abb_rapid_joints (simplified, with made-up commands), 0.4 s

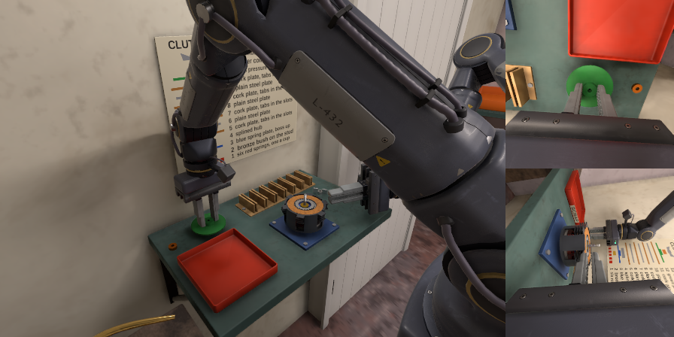R joints 15 66 22 126 120 51 -119, 397 83 75, 36 92 -12, 4 11 99, 6. L joints 17 42 4 83 -28 53 11, 530 340 37, 1 0 -100, -15 99 0, 24. Torso joints 470. Base. Camera 19 495 408, 79 -43 -43, -49 -87 -4
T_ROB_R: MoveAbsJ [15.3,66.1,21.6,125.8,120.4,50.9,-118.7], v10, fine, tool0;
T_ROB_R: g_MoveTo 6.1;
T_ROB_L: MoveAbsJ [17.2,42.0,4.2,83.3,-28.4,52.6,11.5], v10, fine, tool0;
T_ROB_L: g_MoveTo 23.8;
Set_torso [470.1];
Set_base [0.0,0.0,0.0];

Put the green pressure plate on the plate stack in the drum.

T_ROB_R: g_MoveTo 8.1;
T_ROB_L: MoveAbsJ [8.3,33.2,4.2,95.2,-28.5,53.0,21.4], v300, fine, tool0;
T_ROB_L: g_MoveTo 0.9;
Set_base [-0.2,-0.1,0.0];
